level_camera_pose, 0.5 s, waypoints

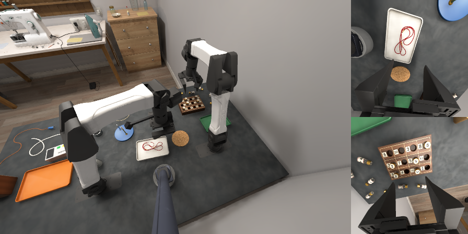R 99 513 551, -2 100 -1, -96 -2 -27, 75. L -108 512 266, -3 100 -2, -26 2 97, 75. Camera 634, 0 83 56, 100 0 0
R525628388498600499404498473075 L473628317497600498474502597075

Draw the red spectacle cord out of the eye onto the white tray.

done
